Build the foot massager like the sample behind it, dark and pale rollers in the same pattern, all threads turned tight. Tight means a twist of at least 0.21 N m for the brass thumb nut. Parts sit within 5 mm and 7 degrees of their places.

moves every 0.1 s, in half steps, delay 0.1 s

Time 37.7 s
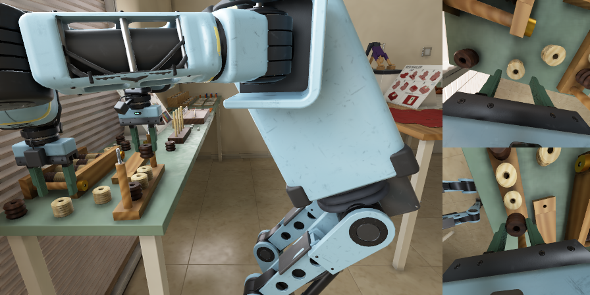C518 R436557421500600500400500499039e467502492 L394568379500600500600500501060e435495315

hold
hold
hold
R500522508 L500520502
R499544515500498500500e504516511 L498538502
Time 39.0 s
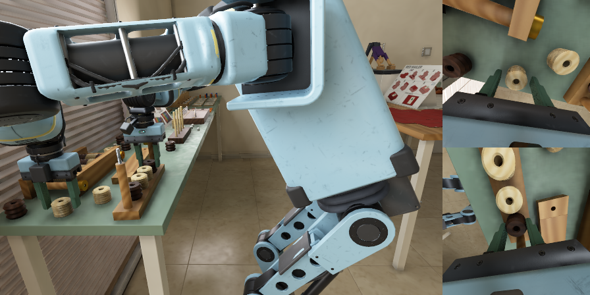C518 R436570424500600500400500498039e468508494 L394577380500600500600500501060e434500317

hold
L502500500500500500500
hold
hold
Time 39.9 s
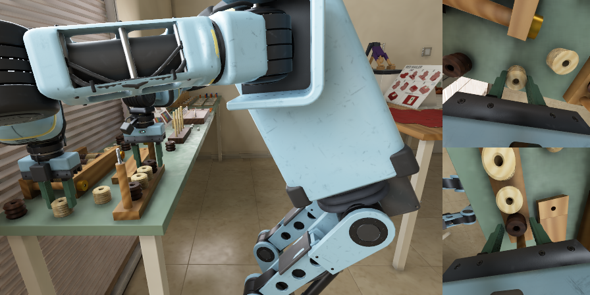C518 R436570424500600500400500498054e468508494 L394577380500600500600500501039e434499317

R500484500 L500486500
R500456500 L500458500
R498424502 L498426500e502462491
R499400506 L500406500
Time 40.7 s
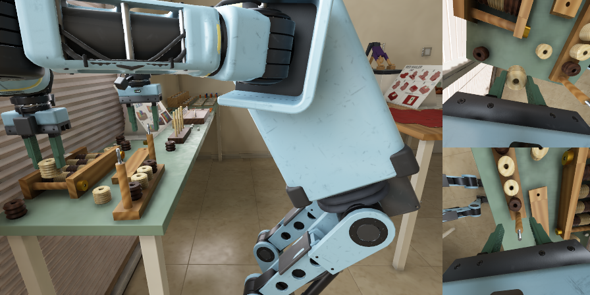C518 R436536431500600500400500498050e468490500 L393545379500600500600500501040e435486314

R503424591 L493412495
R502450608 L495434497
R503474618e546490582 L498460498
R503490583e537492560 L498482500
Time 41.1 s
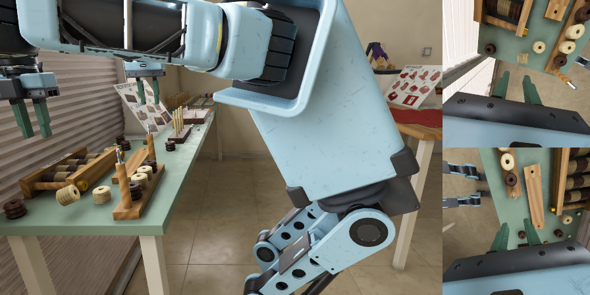C518 R437524450499600500400499498032e474486512 L393531378500600500600500501029e436481315

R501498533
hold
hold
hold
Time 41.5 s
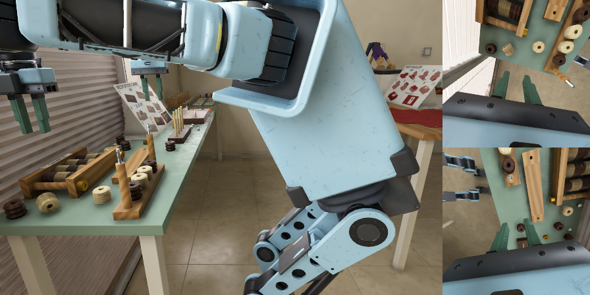C518 R437524457500600500400500498032e479485520 L392530378500600500600500501029e436480315

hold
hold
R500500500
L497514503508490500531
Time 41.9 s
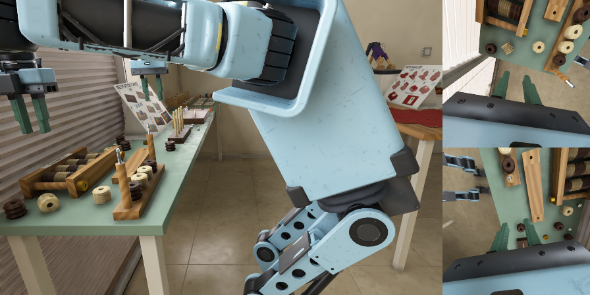C518 R437524457500600500400500498032e479485520 L392530378500600500600500501029e436480315

L490538510525474503500
L483562516540460506500
L477574519549452510500
L474578520550450516500
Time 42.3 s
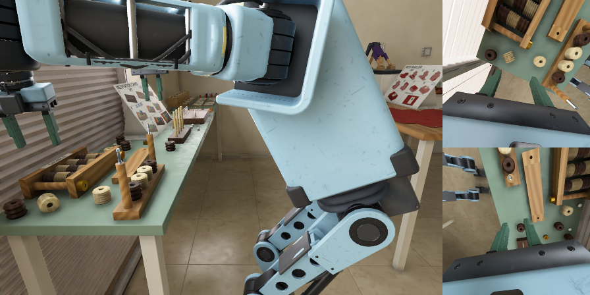C518 R437524457500600500400500498032e479485520 L389542381493597525596500528060e440489307

L471580518550448522500
L473576516546450525500
L476570511538456525500
L477564509532462524500
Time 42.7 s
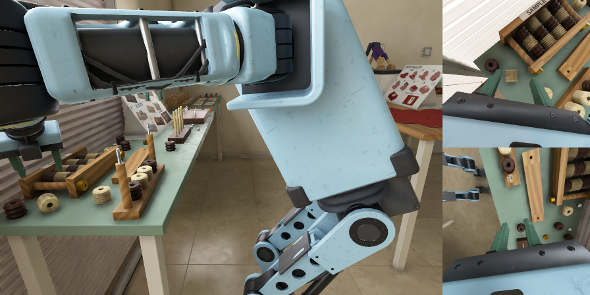C518 R437524457499600500400499498032e479485520 L383558384464581546580501561060e447499298

L483556508524472517500e509528494
L491544506515484513500e504524499
L497524505508492507500
L500510502
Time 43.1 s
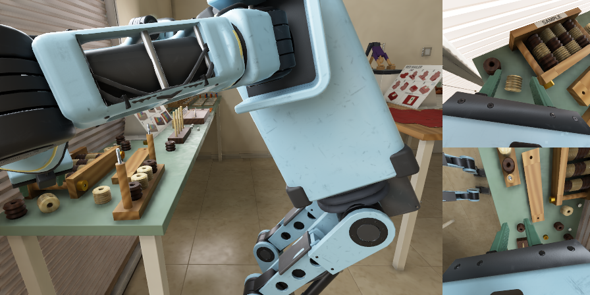C518 R437524457500600500400500498032e479485520 L381568385450571549570500571060e448504297

L498500500500500502500
hold
L500500500
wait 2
L500518500
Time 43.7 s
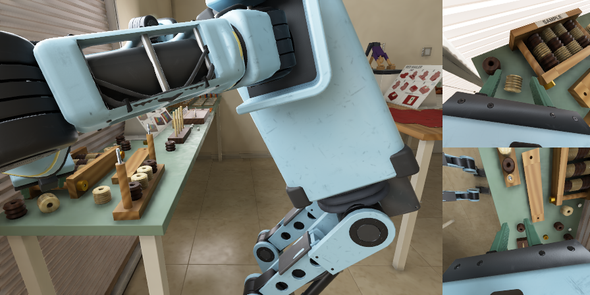C518 R437524457500600500400500498032e479485520 L381568386449571549570500572060e448505297

L500536500500498500500
L500540500
L500534500
L500528500
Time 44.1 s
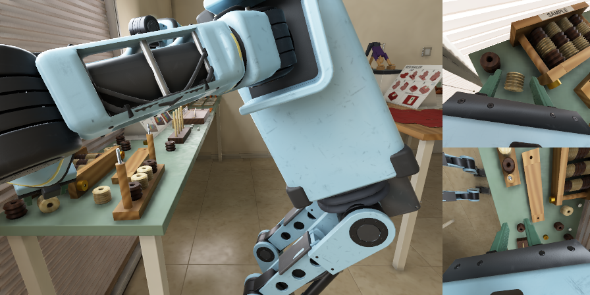C518 R437524457500600500400500498032e479485520 L381574386449571549569500572060e448508298

L500522500
L500514502
L500504500
hold
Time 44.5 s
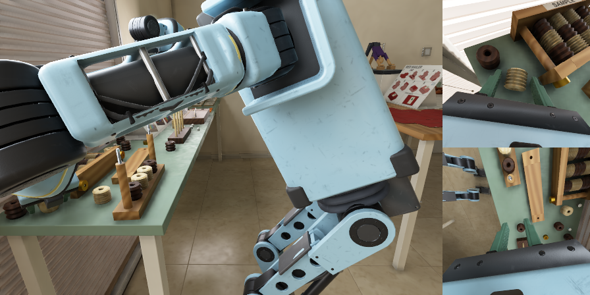C518 R437524457500600500400500498032e479485520 L381579386449571549569500572060e448511299

L500500498500500500469
L500500500
hold
hold
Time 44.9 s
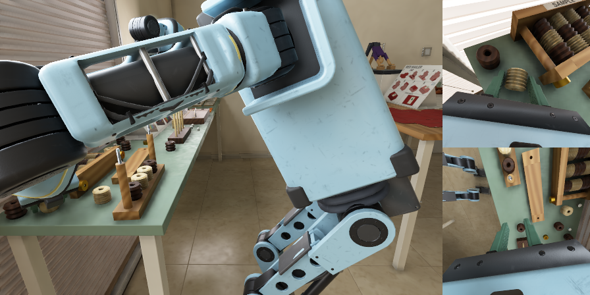C518 R437524457500600500400500498032e479485520 L381578386449571549569500572041e448511299

hold
hold
L500470500
L500446498499496496500
L501456494491472486500e488476509
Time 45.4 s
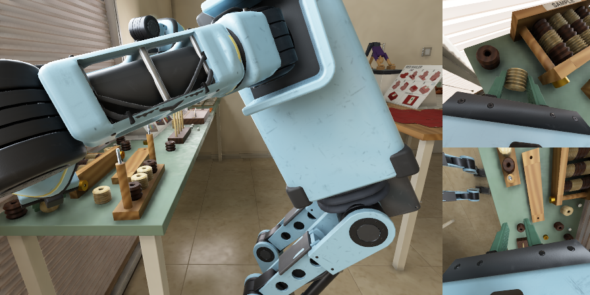C518 R437524457500600500400500498032e479485520 L381576386449571549569500572041e448510298

L502486489482448473500e470486533
L504498491486436462500e462492545
L506504491495434456500
L507504492499434455500
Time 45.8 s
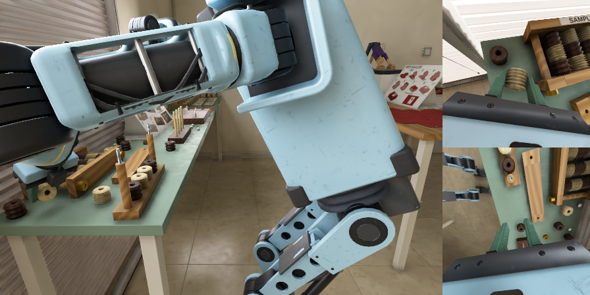C518 R437524457500600500400500498032e479485520 L381571384453585523536495593041e442506306

L509502492499436457500
L511502494499436457500
L511502496499436457500
L512500498499436457500
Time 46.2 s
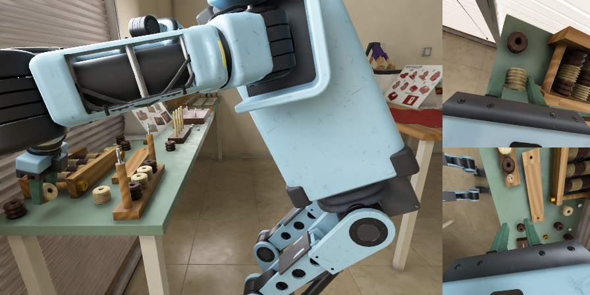C518 R437524457500600500400500498032e479485520 L383571382473596506492491599041e437506313

L512500498501436457500e482500541
L511500502515436464500e495502513
L508500507531436473500
L506500507538436478500
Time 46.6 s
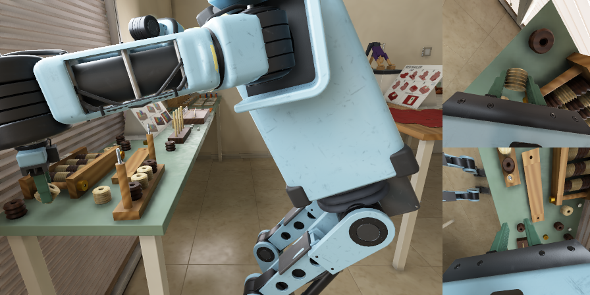C518 R437524457500600500400500498032e479485520 L386571382504600508439496579041e434508319

L504498507538436478500
L502498510536436478500
L500498510536436478500
L498498509539436480500
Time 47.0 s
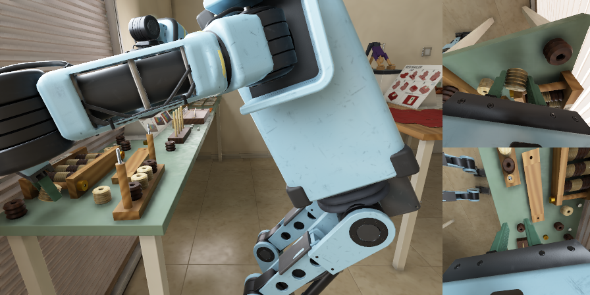C518 R437524457500600500400500498032e479485520 L386571384509592538408492539041e440512311

L497498507539436480500
L495498507540436487500
L493504506538440498500
L495520503525462501500
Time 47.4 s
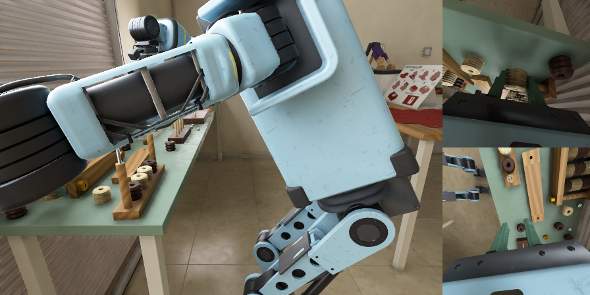C518 R437524457500600500400500498032e479485520 L386571386497578562400499496041e446515303

L498534500510486500500
L498532502
L500522500
L500514500
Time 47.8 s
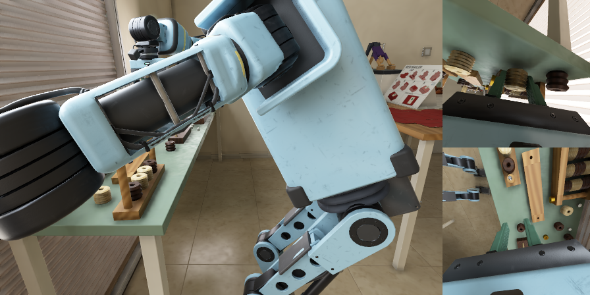C518 R437524457500600500400500498032e479485520 L385577386485571569402501479041e450519300

L500512500e498498502
L500508500
hold
hold
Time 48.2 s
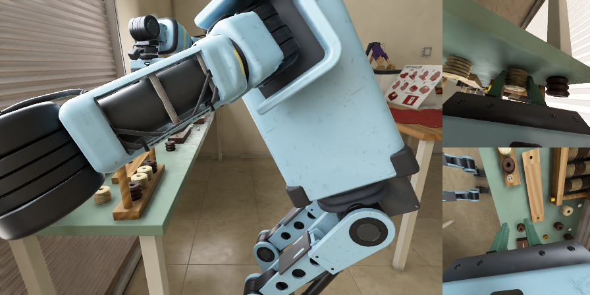C518 R437524457500600500400500498032e479485520 L385579386485571569402500479041e450519300

hold
L500500500500500502519
hold
hold
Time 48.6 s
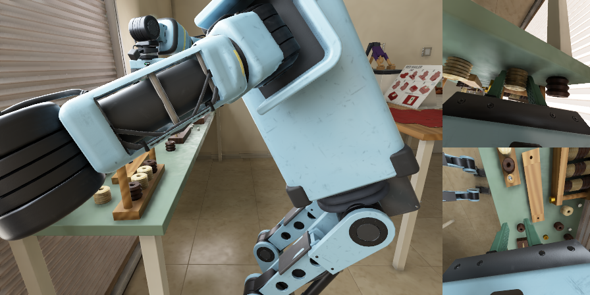C518 R437524457500600500400500498032e479485520 L385579386485571569402500479056e450519300

hold
L500496500
L500472500
L500448500498500498500
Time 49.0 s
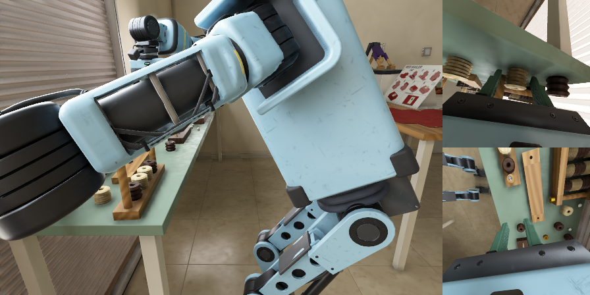C518 R437524457500600500400500498032e479485520 L385577386485571569402500479060e450518300

L502452500480500494500
L502472500463500491500
L500484500451500490500
L499490496446500487500
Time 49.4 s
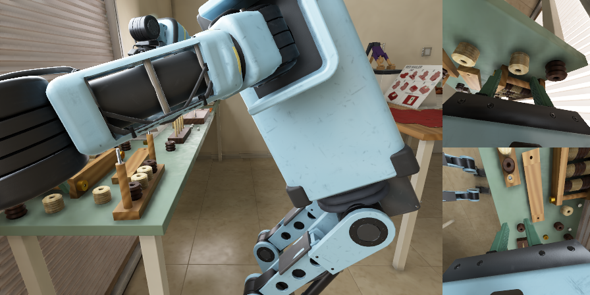C518 R437524457500600500400500498032e479485520 L385569386489586550402500479060e444511303

L501488494444500487500
L501488494442500488500
L501488496447498489500
L501490496455500491500
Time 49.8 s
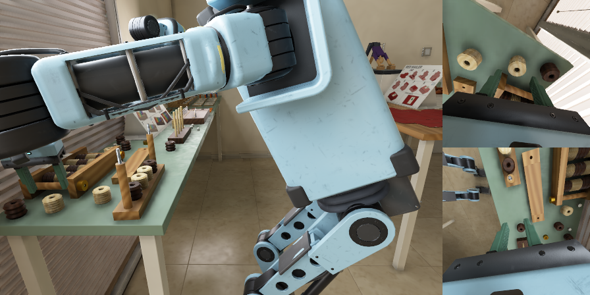C518 R437524457500600500400500498032e479485520 L385566385497599512402500478060e434506318

L502494498474500493500
L500498500491500498500
hold
hold
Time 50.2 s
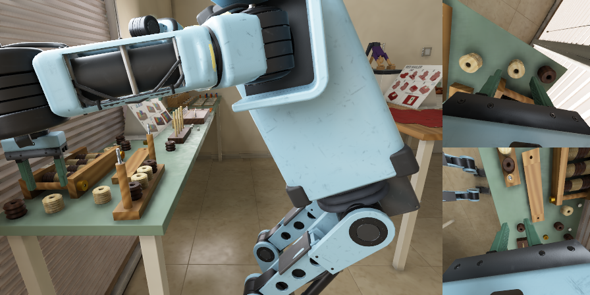C518 R437524457500600500400500498032e479485520 L385566384500600500402500478060e432504323

R502504528 L500502500500524500500
R503510561 L500504500500550500500
R503516593500500498500 L502506502500562500500e498494500
R506520613 L502506502500568500500
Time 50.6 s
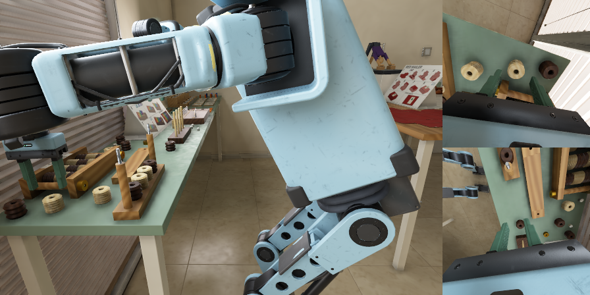C518 R437525469500600500400500498032e484487528 L386567384500600500400500508060e432504323

R507522621 L500504500500572500500
R505524622e568512561 L500506498500570500500
R505526622 L500508500500558500500
R505530620 L500506500500544500500
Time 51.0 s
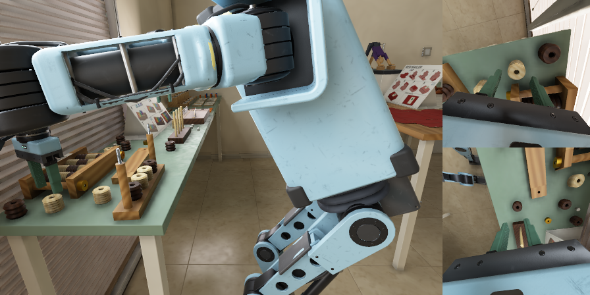C518 R438530492500600500400500498032e495490538 L386567384500600500414500551060e432504323

R505534611 L500504500500526500500
R504534597
R505534571
R503530544
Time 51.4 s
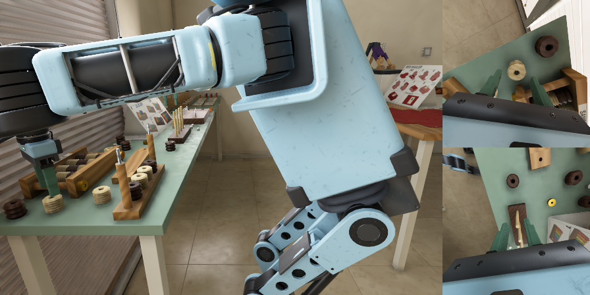C518 R439537515500600500400500498032e507494546 L386568384500600500424500564060e432504323

R500518520
R499506506
hold
hold
hold
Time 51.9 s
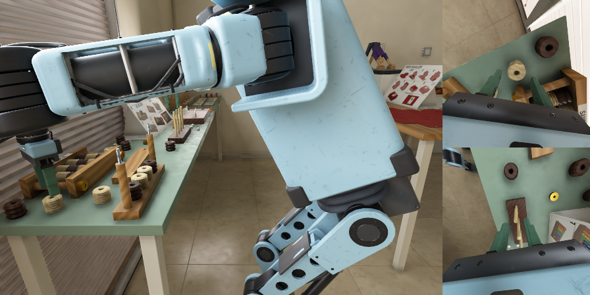C518 R439540519500600500400500498032e510496548 L386568384500600500423500564060e432504323

R500516498 L498518500
R502536498e500508500 L498538500
R502548500e504512501 L500544500
R500546502 L500534500
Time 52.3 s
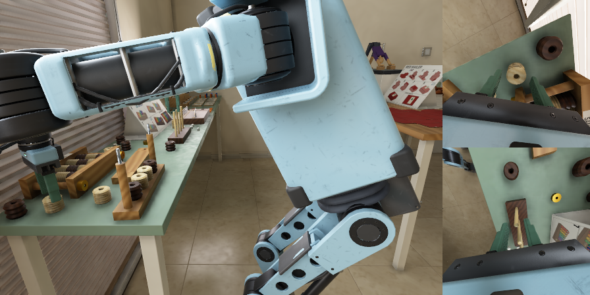C518 R439546518500600500400500498032e510497548 L385573384500600500423500564060e432506324

R502542502 L500520500
R502534502 L500508500498500500500
R500518502
hold
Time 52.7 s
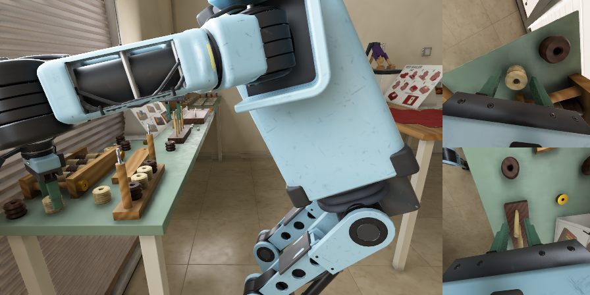C518 R439554519500600500400500498032e511500548 L385577384500600500423500564060e432508325

R500500500
R500500498500500500468 L500500500500500500469
hold
R500500500 L500500500
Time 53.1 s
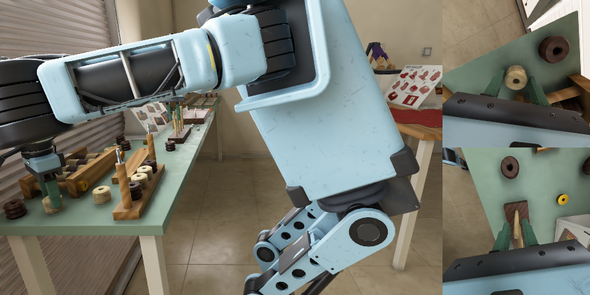C518 R439554519500600500400500498011e511501548 L385577384500600500423500564040e432508325

hold
hold
hold
R500470500 L503472497500520500500
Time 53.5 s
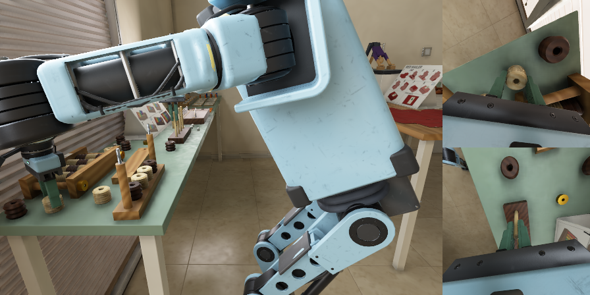C518 R439554519500600500400500498009e511501548 L385577384500600500423500564039e432508325

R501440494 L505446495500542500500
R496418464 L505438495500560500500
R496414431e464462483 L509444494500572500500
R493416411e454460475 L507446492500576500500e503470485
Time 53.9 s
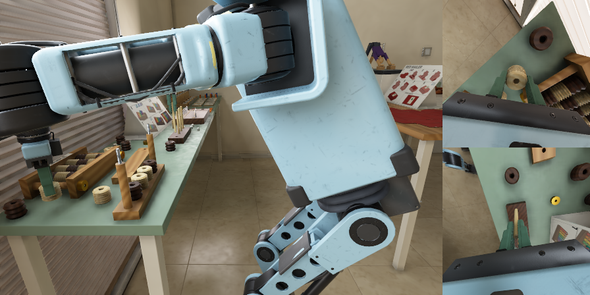C518 R439538511500600500400500498009e507494546 L387565383500600500456500590039e432503322

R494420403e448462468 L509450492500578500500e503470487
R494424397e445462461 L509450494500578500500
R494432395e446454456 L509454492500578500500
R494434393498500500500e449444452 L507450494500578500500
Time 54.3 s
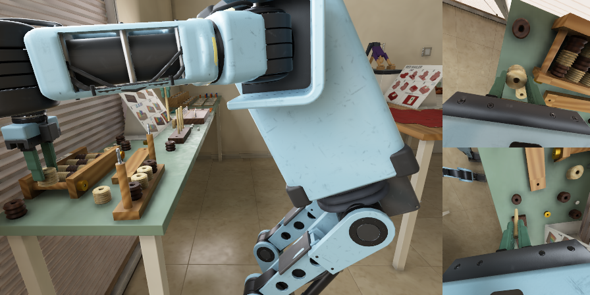C518 R438524492500600500400500498009e498488541 L388556382500600500506500600039e433498319

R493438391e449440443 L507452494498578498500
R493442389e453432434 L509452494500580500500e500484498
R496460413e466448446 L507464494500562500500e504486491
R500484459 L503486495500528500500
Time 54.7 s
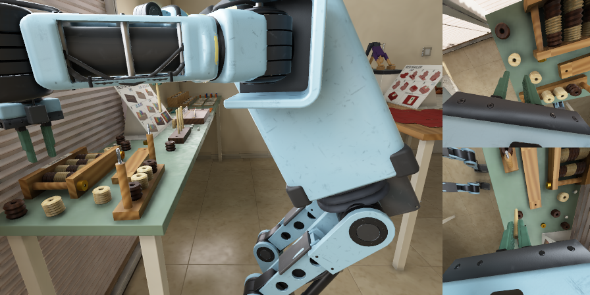C518 R437511469500600500400500498009e487474528 L390545381500600500560500580029e434494318

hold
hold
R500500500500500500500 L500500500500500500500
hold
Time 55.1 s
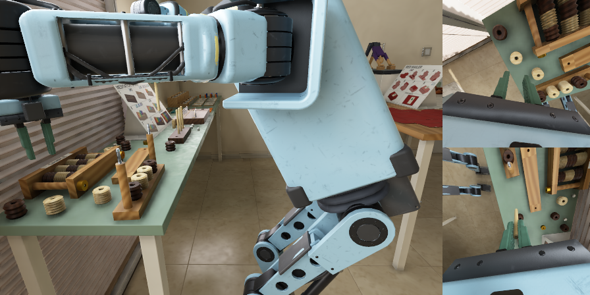C518 R437510467500600500400500498009e485472525 L390544381500600500565500576029e434493317

hold
hold
R498494472 L497528503500500500531
R497490439 L493558506
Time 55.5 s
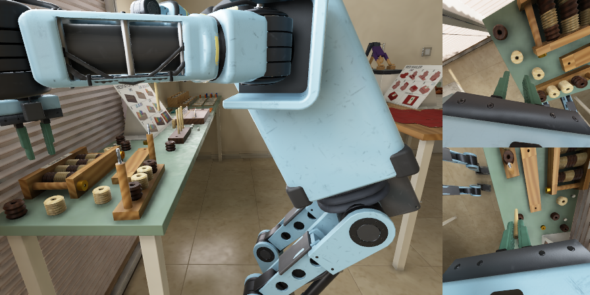C518 R437509464500600500400500498009e484472523 L390546381500600500565500576030e434494317

R495488411 L491582504
R493490399e463482430 L490586502
R494498395e463482422 L495574503
R496510396e465492422 L497554503500500500500
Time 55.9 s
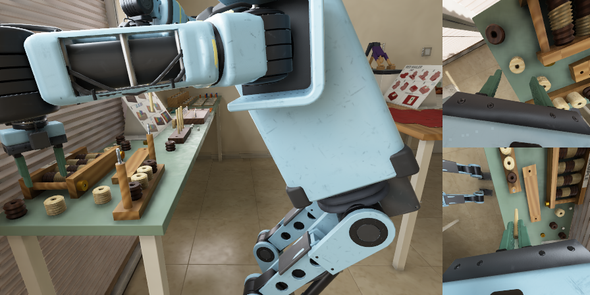C518 R436508446501600500400501498009e478469512 L388562381500600500565500576060e433499319

R496534405e469506429 L497528503
R495560419498502502500e471526443 L500510500
R497580446e478536466
R500588469
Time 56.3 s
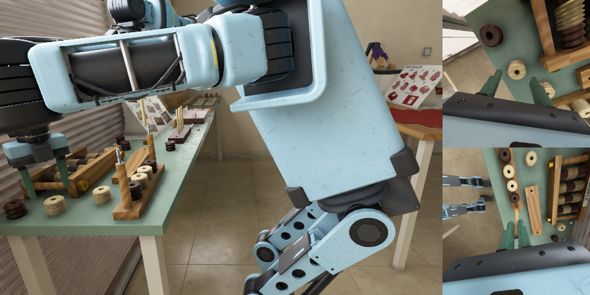C518 R436520426500600500400500499009e470472495 L388567381500600500565500576060e433503320

R501576487
R501556496
R500528500
R500510500
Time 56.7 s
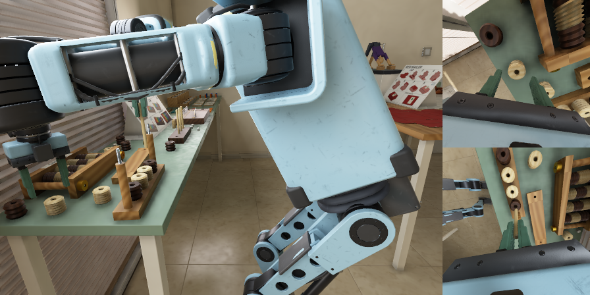C518 R436532424500600499400500499009e468479495 L388567382500600500565500576060e433502320

hold
hold
hold
R502520500502498500500 L500522500
R504542501 L500542502
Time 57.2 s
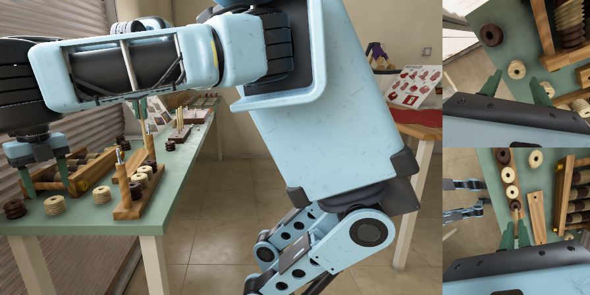C518 R436532424500600500400500499009e468480495 L388567382500600500565500576060e433503320

R504546501 L501548504
R500534502 L499540504500500500469
R500528500 L500524502
R502530500
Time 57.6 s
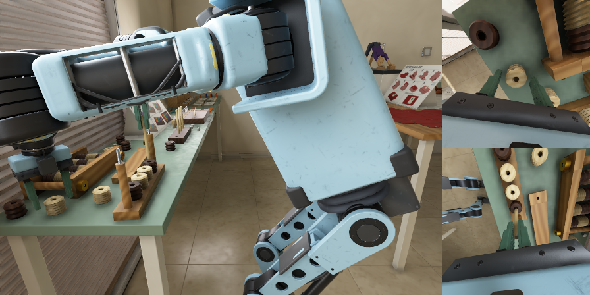C518 R436541424500600500400500498009e467485495 L388577382501600500565500576049e433507322

R502536500e498516498
R500540500e497516497
R500536500e497516497
R500528500e500512502
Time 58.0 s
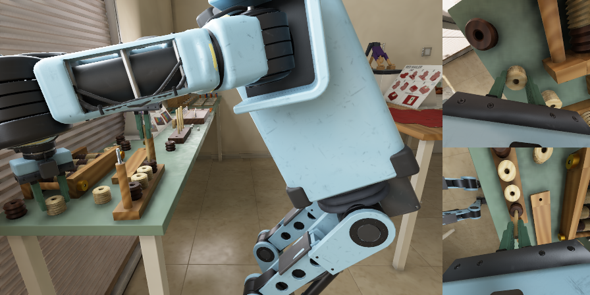C518 R436549424500600500400500498009e467488495 L388577382500600500565500576039e433507321

R500526500
R502524500
R502518500
hold
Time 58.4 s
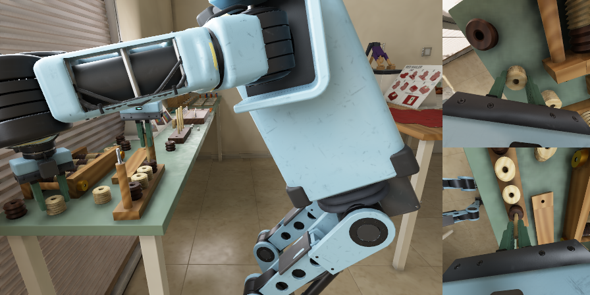C518 R436554424500600500400500499009e467491495 L388577382500600500565500576039e433507321

hold
R500500500500500498523
hold
hold
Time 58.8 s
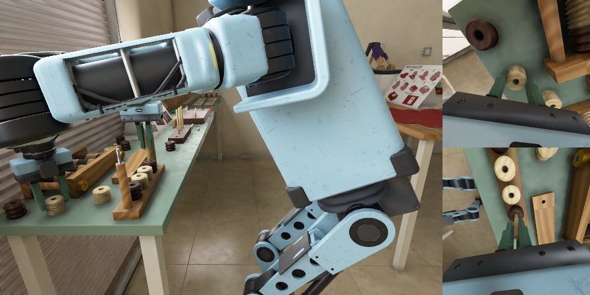C518 R436554424500600500400500499026e467491495 L388577382500600500565500576039e433507321

hold
hold
hold
R500484500 L502482502
